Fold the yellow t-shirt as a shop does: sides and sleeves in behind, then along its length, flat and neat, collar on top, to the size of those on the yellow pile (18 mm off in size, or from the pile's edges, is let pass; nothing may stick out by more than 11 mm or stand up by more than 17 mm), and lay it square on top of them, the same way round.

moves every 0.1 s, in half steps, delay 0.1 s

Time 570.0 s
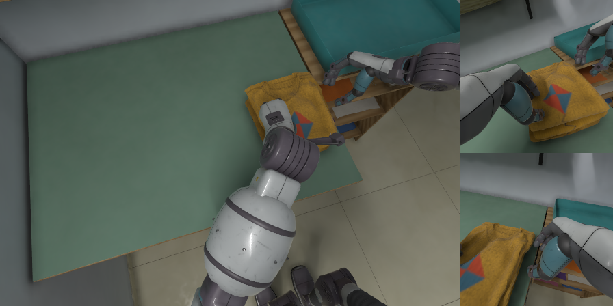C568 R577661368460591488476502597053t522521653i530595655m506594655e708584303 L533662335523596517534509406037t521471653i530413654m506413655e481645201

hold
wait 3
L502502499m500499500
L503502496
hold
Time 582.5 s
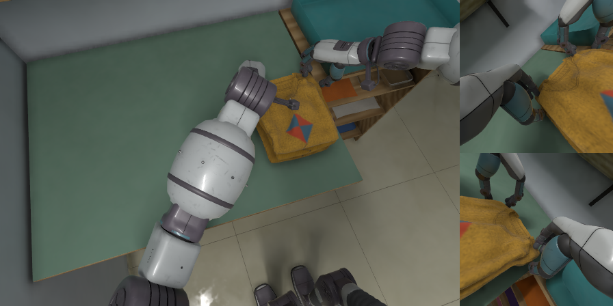C568 R565664382495599513423488562037t521529653i530587654m506587654e692583320 L513665364497599510496510401038t521471653i530413654m506413654e464631231

L500502500
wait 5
R500502500
hold
Li499499501
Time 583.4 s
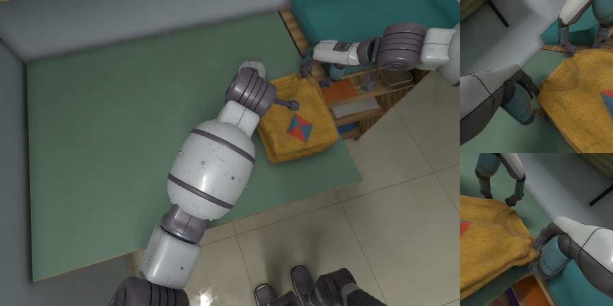C568 R565664382496599513423489562037t521529653i530587654m506587654e691583320 L513665364497599510496510401038t521471653i530413654m506413654e464632231

R498500501
R497500499 L503502501
R496500500
R493500499i500500501 Li501500500
R491500500 L503502501
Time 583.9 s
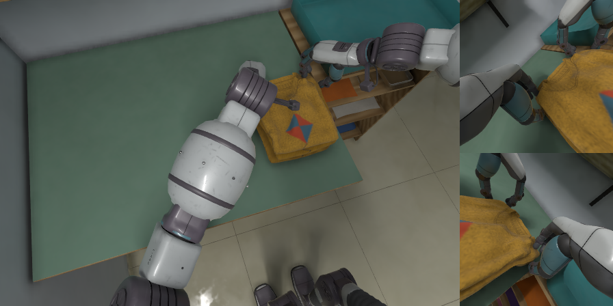C568 R565664382496599513423489562037t521529653i530587654m506587654e691583320 L514665364497599510496510401038t521471653i529413655m506413654e465632231

R491500500 L504502503
R493502499i501501500 Li501500499
R492502498 L504502503
R492500498 L505502502
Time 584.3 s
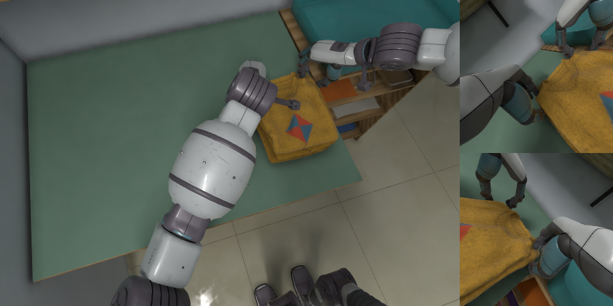C568 R563664382496599513423488562037t521529653i530586655m506587654e690584320 L514665365497599510496510401038t521471653i530413654m506413654e465632231

R492500498 L505500502
R492502498
R493502499 L504502503
R493502499 L504502503
